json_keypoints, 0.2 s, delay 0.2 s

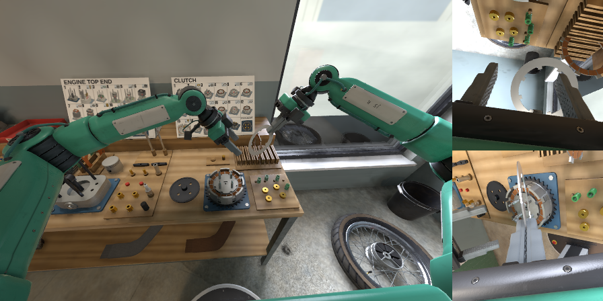R 592 -202 248, 2 58 -82, -1 -82 -58, 1. L 554 -71 219, 0 -62 -78, 100 -1 1, 72. Base. Camera 140 -7 551, 76 -5 -65, -7 -100 0
{"right": {"points": [589.9, -271.6, 345.4, 592.1, -193.7, 253.6, 591.8, -210.7, 241.5]}, "left": {"points": [553.9, 4.0, 313.2, 599.9, -71.4, 219.7, 507.7, -70.2, 218.9]}, "base": [0.0, 0.0, 0.000]}

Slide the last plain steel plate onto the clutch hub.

{"right": {"points": [566.9, -263.5, 323.5, 569.1, -171.5, 245.8, 568.9, -185.7, 231.6]}, "left": {"points": [572.7, -14.7, 318.5, 618.4, -100.5, 234.4, 526.1, -99.3, 233.7]}, "base": [0.0, 0.1, 0.000]}
